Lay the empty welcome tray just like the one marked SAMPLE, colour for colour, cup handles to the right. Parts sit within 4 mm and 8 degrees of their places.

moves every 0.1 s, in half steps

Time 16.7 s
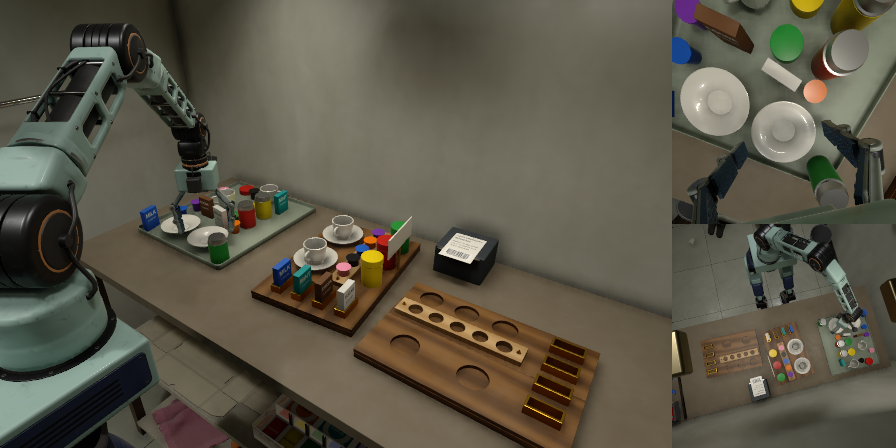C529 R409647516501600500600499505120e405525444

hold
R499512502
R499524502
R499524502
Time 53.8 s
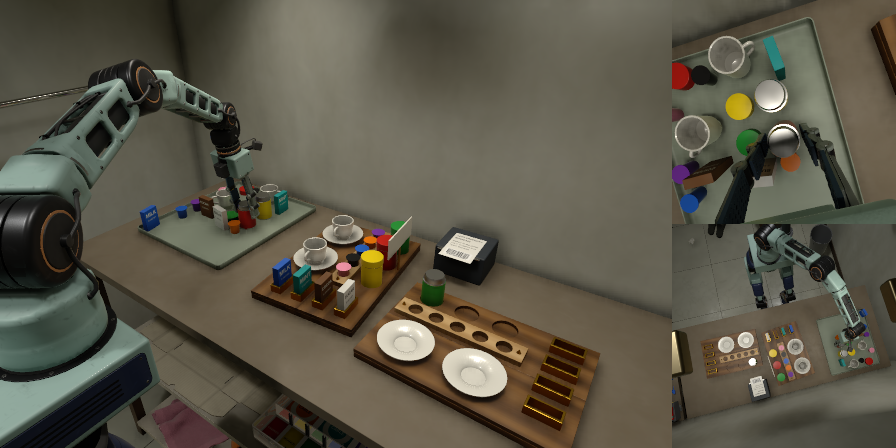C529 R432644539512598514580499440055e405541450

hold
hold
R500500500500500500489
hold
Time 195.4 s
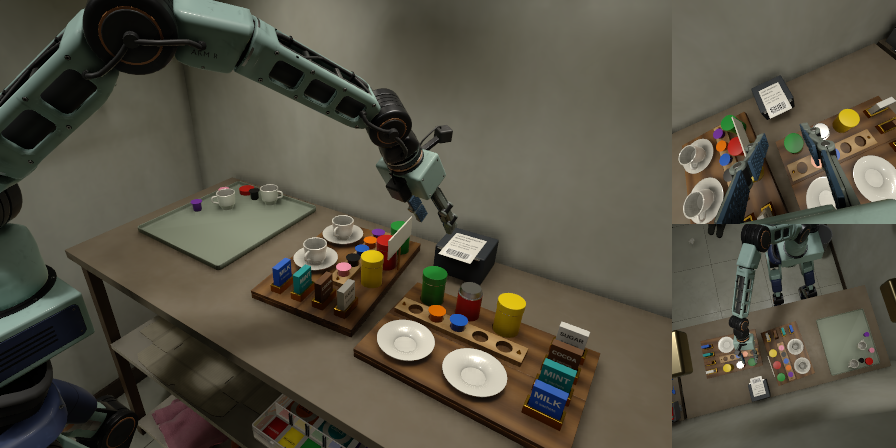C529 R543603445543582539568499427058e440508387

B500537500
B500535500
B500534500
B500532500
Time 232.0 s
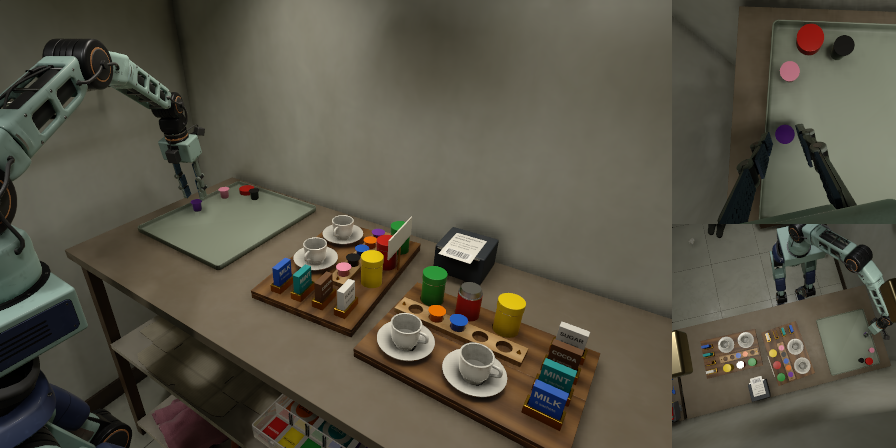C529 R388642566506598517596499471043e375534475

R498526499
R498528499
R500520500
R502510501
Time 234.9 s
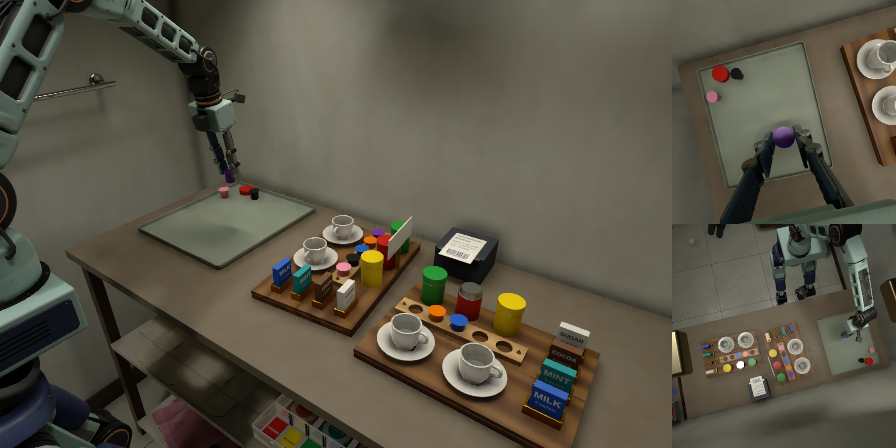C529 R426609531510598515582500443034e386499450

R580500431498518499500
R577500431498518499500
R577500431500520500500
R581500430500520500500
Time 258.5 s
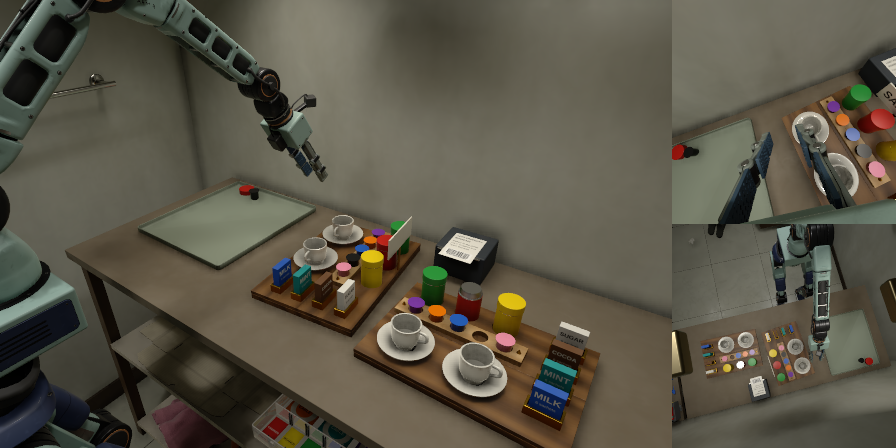C529 R483606517536585539574499433042e407498436

R433500585499490502500
R435498582499492502500
R433500585500490500500
R431500583500490500500
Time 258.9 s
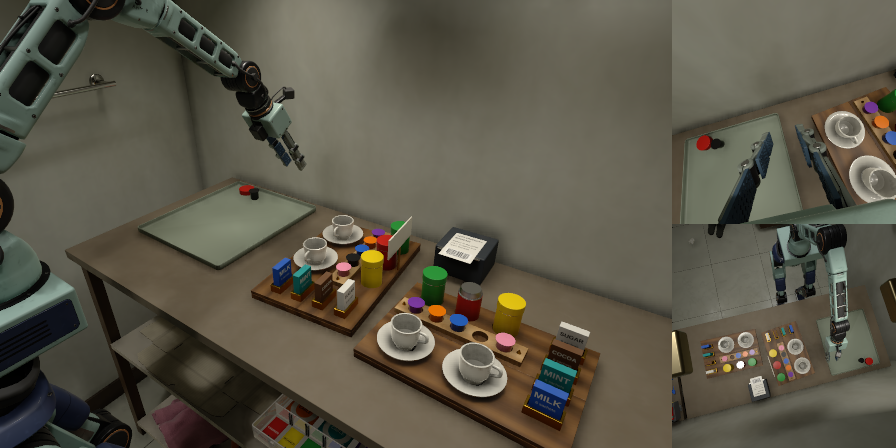C529 R466606537532585541579499439042e400501445

R433500582500490500500
R434500583502490501500
R433502585500490503500
R434504583499490502500
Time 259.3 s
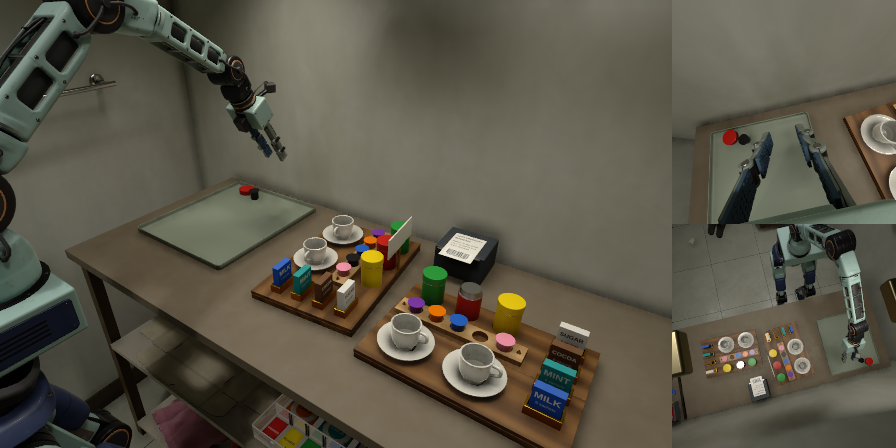C529 R451607556528586542584499445042e395507454

R433508585500490500500
R435520582500492500500
R439534577500492500500
R444552571500492500500
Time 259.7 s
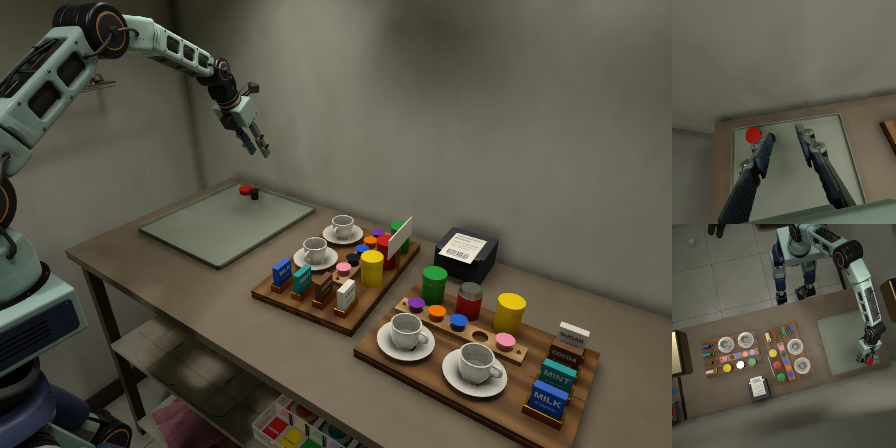C529 R438612573526587543587499451042e390519465

R455562558502492501500
R472544534
R491512511503498500500
R500496500
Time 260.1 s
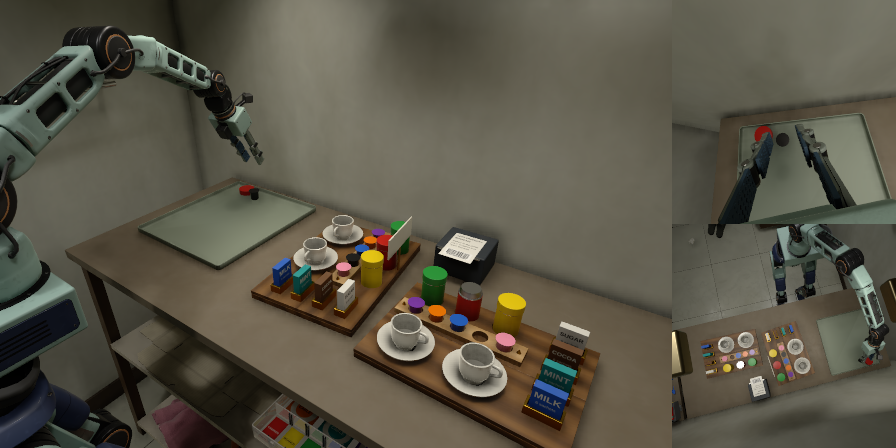C529 R432619579524586544588499453042e388528470

hold
hold
hold
R490540512500498500500
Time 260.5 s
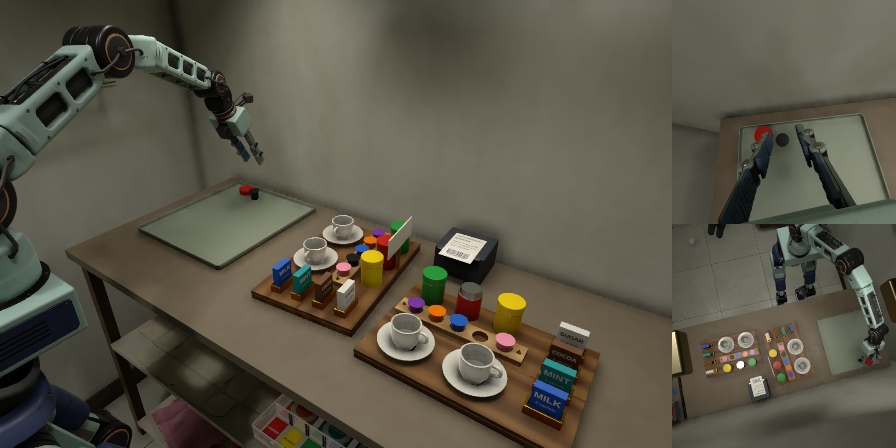C529 R433620580524586545588499453042e388528470

R482582524
R482600522
R490578512500498500500
R496554505
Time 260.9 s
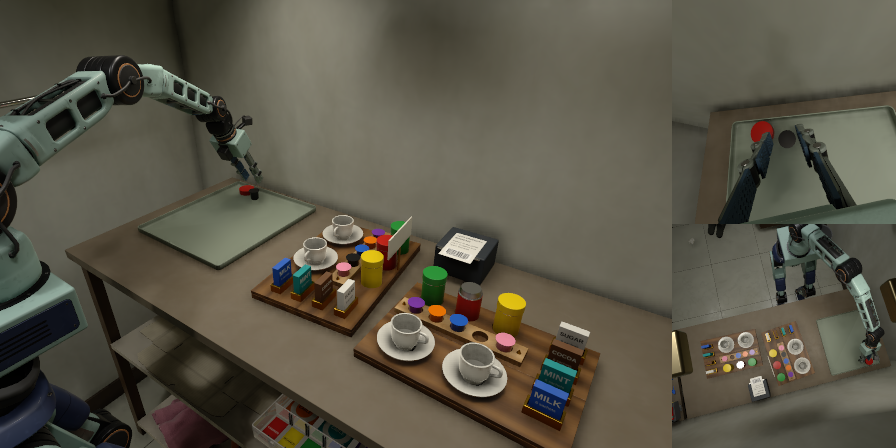C529 R429638583523587544589499455042e388541475

R499536502
R500518500
hold
hold
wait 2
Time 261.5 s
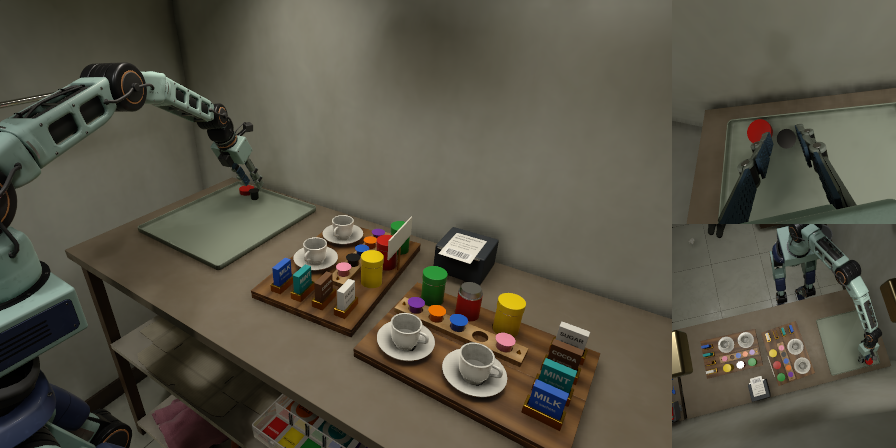C529 R429642583523586545589499455042e388545476

R500508500
R500518500
R500524500
R501524498
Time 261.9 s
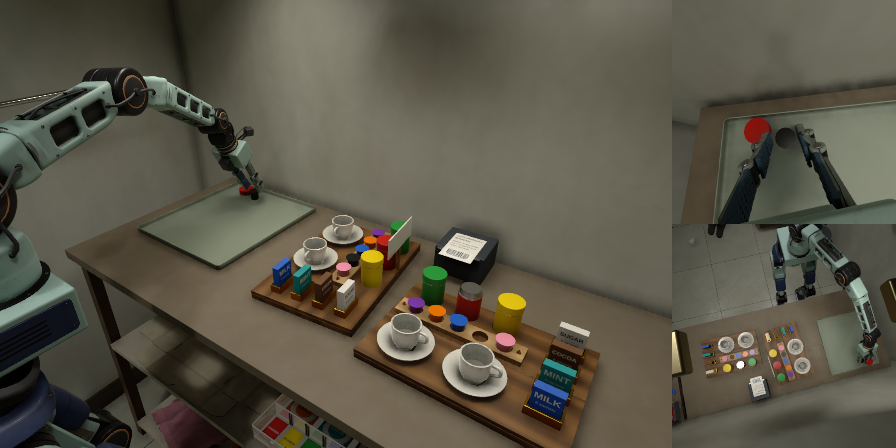C529 R429646583523587544589499455042e388547476

R500518500
R500512500
R500506500
hold
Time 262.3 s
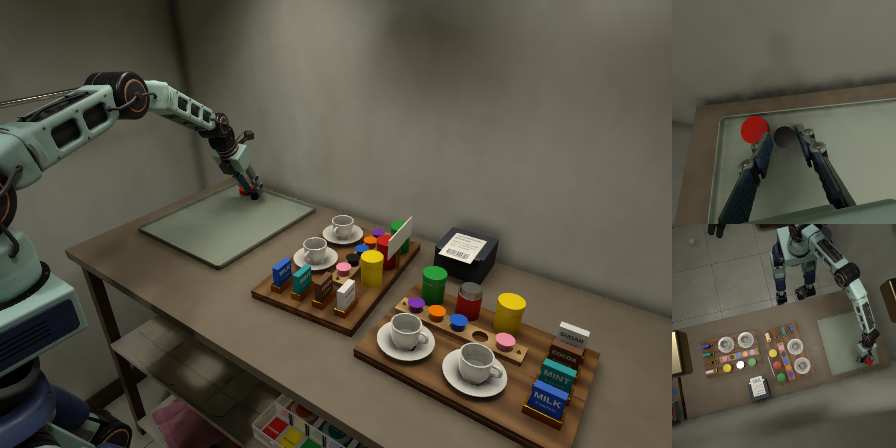C529 R429648583523586545589499455042e388549476

R500502500500500500490
hold
hold
hold
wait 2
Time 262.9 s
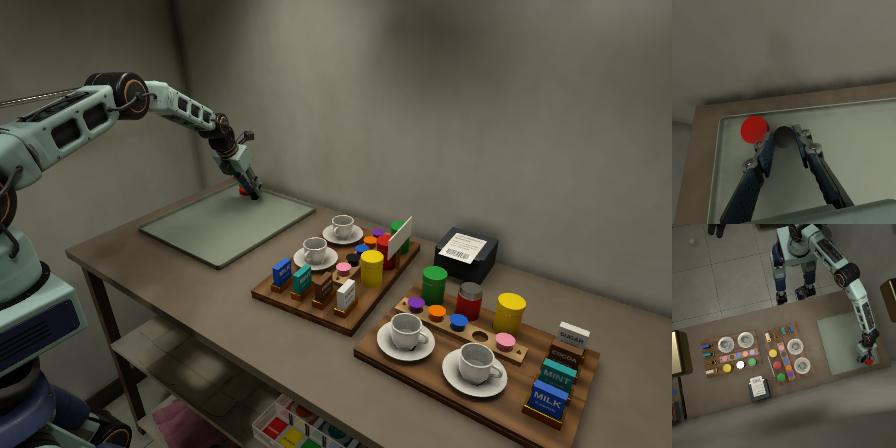C529 R429648583523586545589499455034e388549476

R500488500
R500472500
R501450498
R502432494500502500500
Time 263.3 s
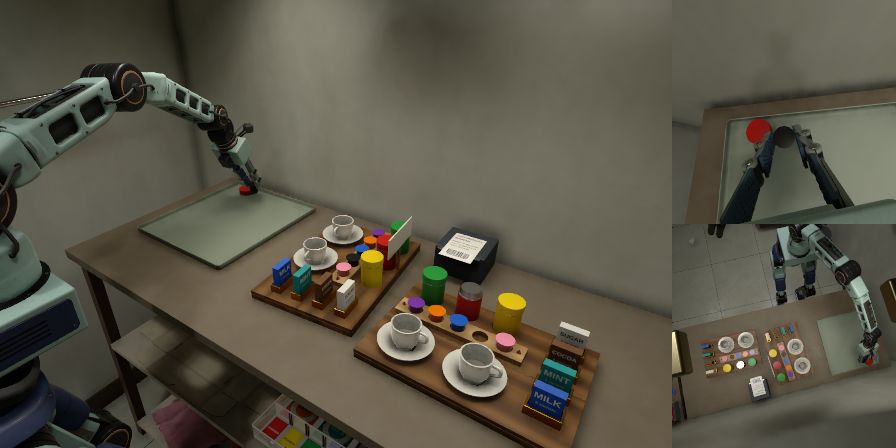C529 R430641583523586545589499455034e388545476

R506412489
R511400483500504500500
R519400474498506499500
R526404465498506499500
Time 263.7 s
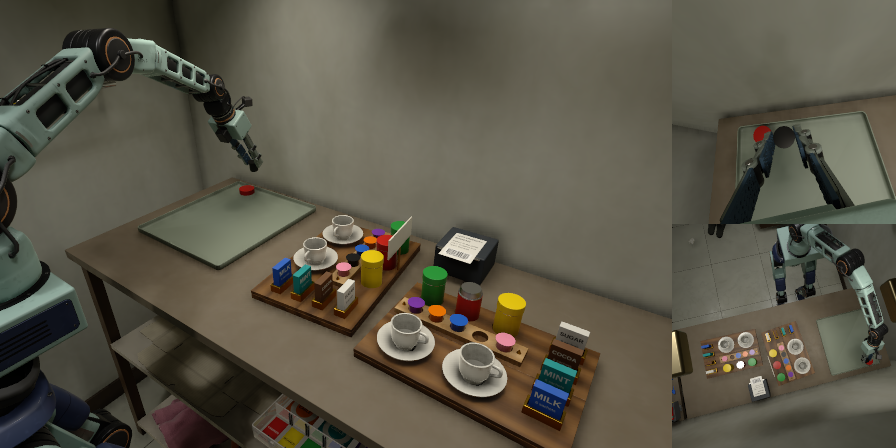C529 R433619579526586544588499452034e387529471

R535414454499508502500
R544428443499512502500
R553444432500516500500
R558458423500516500500
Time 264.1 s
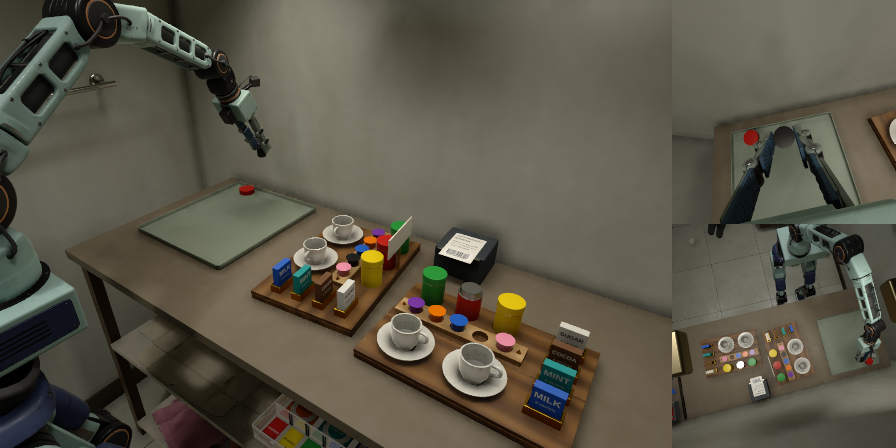C529 R443605565529586542583499444034e388514462

R565476418499516502500
R567490415497518500500
R567498415498518499500
R567500415498518499500
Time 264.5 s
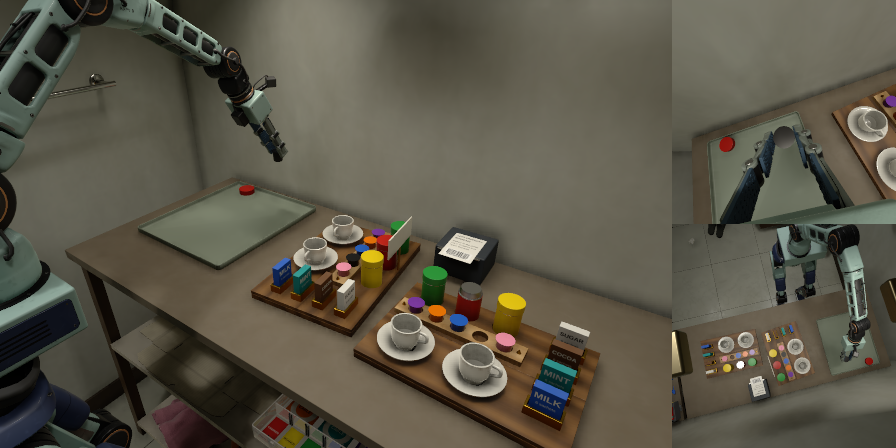C529 R457602547534586538575499433034e391504454

R567500415499518502500
R566500417499518502500
R567500415500518500500
R567500415498518499500
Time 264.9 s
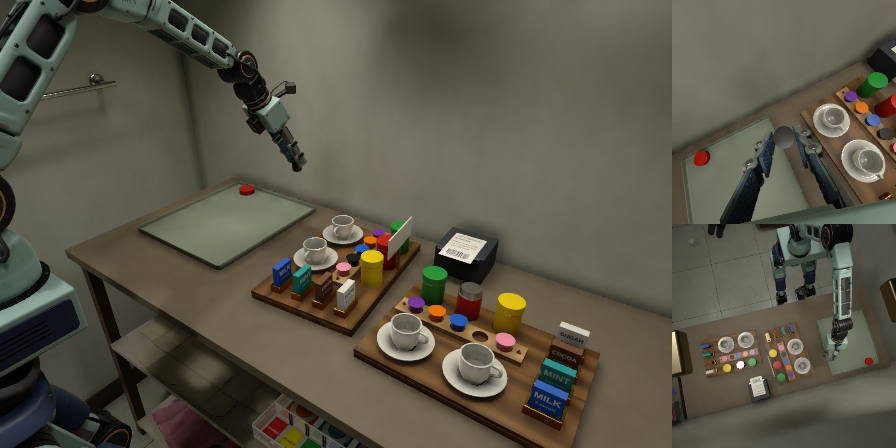C529 R472602528539586533565500424034e395499447

R568500414498518499500
R567500415500518500500
R566500417500518500500
R567500415497518500500
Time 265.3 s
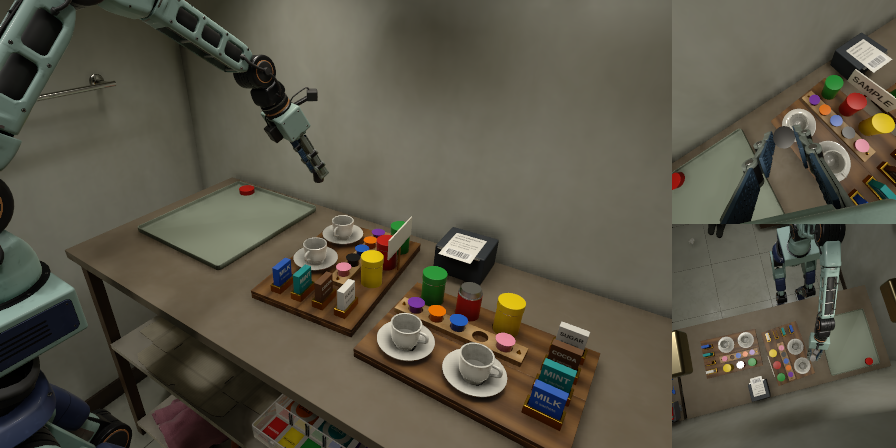C529 R486602510543586527554499416034e399497441

R567500415497518500500
R568500414500518500500
R567500415500518500500
R566500417500518500500
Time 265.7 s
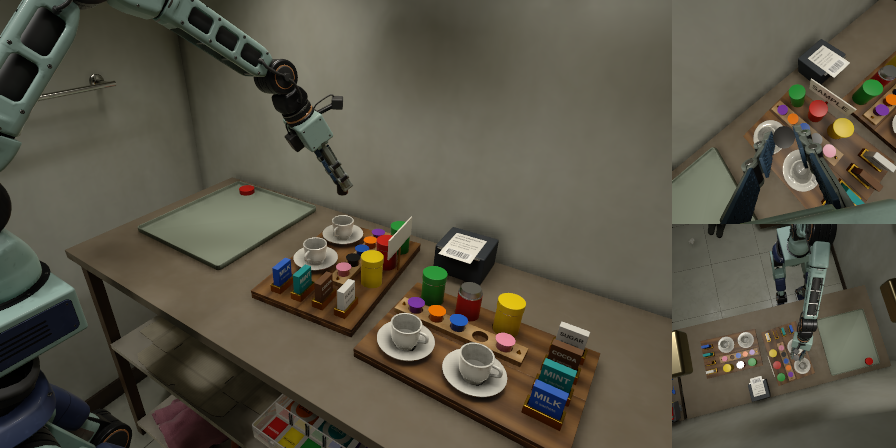C529 R501602491546587521543499410034e405496435

R567500415498518499500
R567500415498518499500
R566500417500518500500
R568500414500518500500
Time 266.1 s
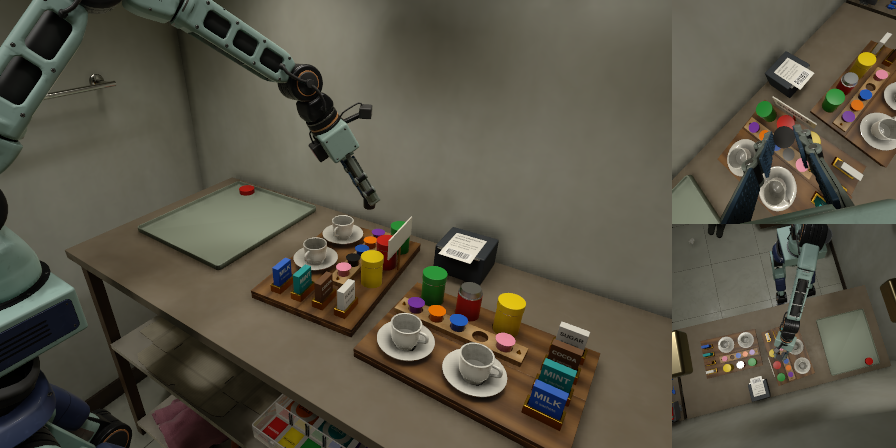C529 R515602472548587514530499405034e411497431

R567500415500518500500
R566498417501518498500
R566500417500518497500
R566500414498518499500
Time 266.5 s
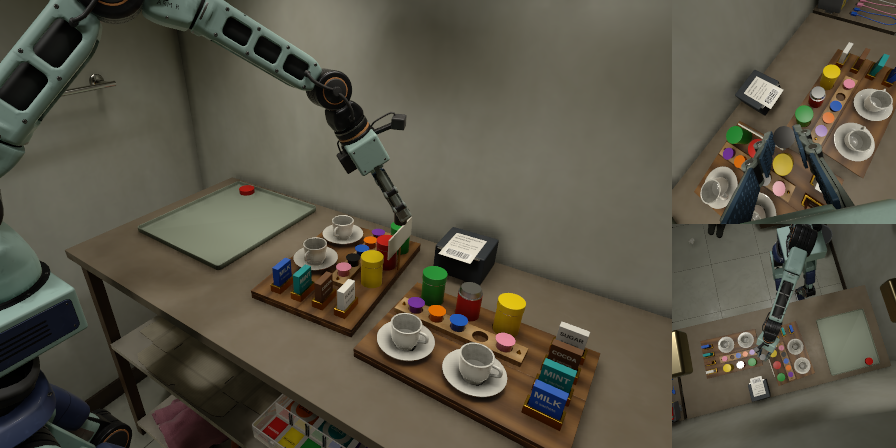C529 R530602454550586508517499401034e419500426

R566500417500518500500
R567500415500518500500
R566504417500516500500
R567508415498516499500
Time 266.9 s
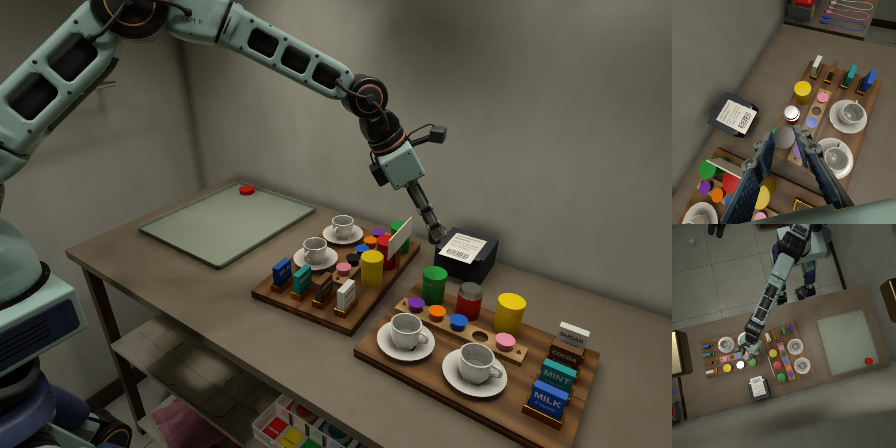C529 R544603435550587501504499400034e428506421

R566522417500518497500
R562536422500516497500
R556554429500514500500
R548568441500512500500
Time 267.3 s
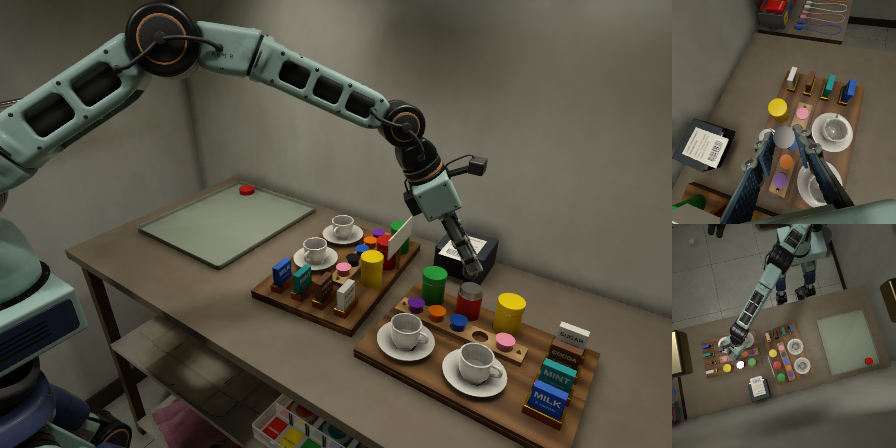C529 R557612419549587495492499400034e438518416

R538586457500510497500
R527594468500508497500
R514592483
R508574494
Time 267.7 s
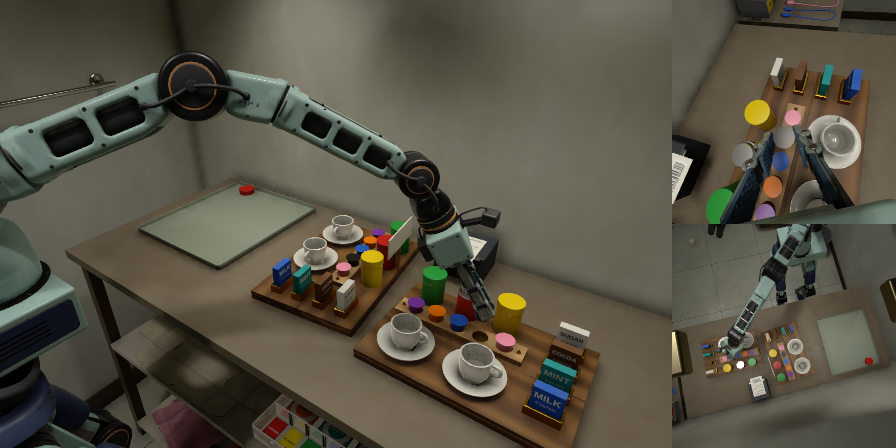C529 R562631413550587493488499401034e446532414

R501544498
R500516500
hold
hold
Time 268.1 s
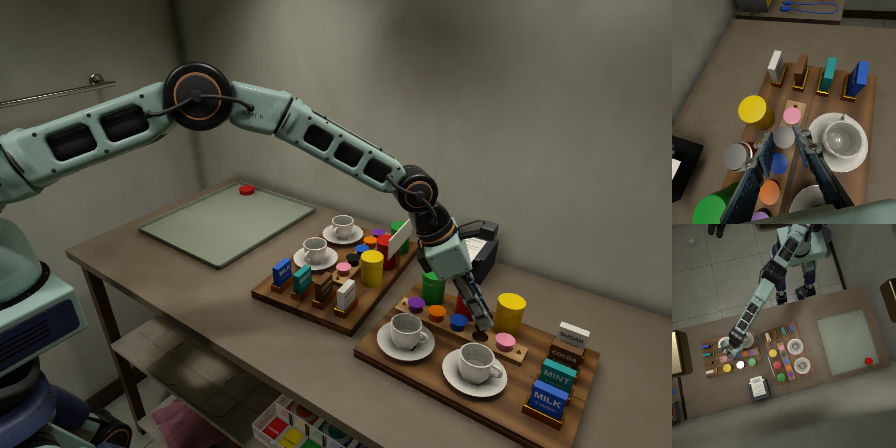C529 R562635412550586493488499401034e448536414

R500512500
R500522500
R500518500
hold
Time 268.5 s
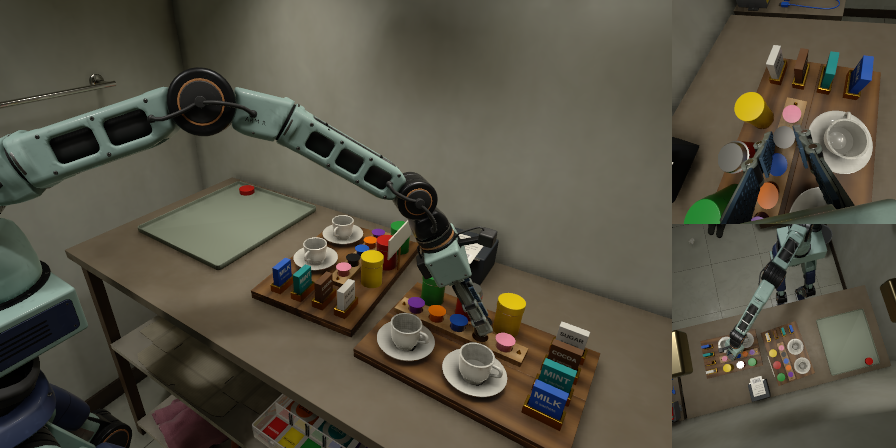C529 R562638412550586493488499401034e448538414

hold
hold
hold
R502506501
R503514503
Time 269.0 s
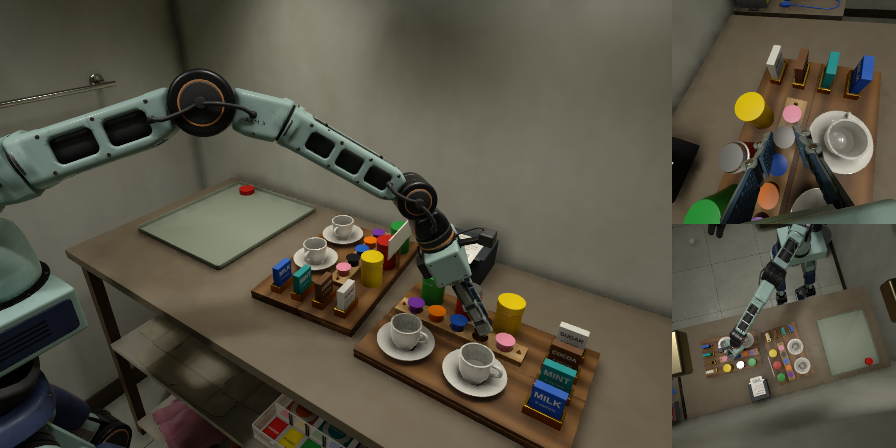C529 R562639413550586493488499401034e448538414

R502522501
R500524500
R500518500
R502510501
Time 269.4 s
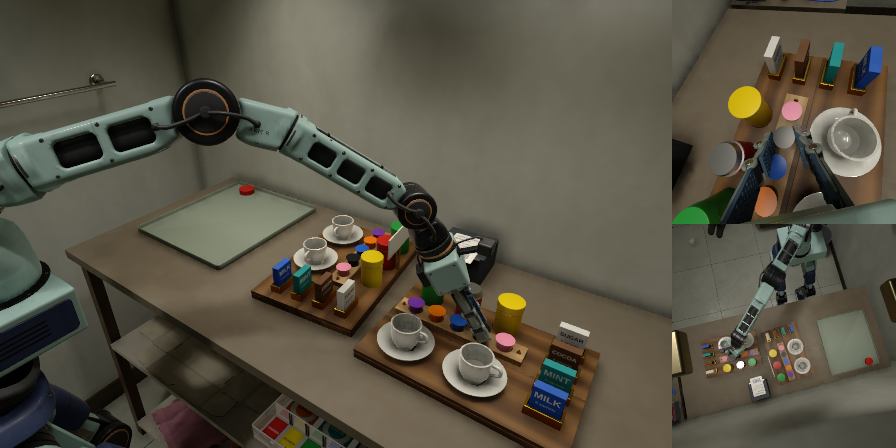C529 R562643413550586493488499401034e449541414

hold
hold
hold
R498500499500500500508
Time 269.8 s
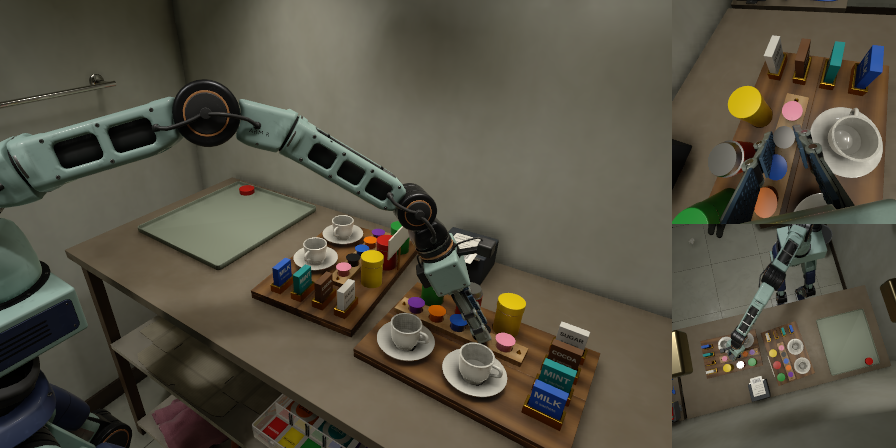C529 R562644413550586493488499401034e449542414

hold
hold
hold
R500498500
R500494500
